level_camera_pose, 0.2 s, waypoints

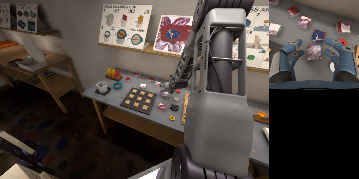R 266 556 673, 1 74 68, 100 0 -2, 64, tips 18 -40 147, 18 39 146, -18 39 147, -18 -40 147. Base. Head -20 40. Camera 625, 0 64 77, 100 0 0
R566639418501574568600500498064t500500500i500500500m500500500r500500500 B500500500 E500500

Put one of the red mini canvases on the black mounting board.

R567640419498574568600500503063
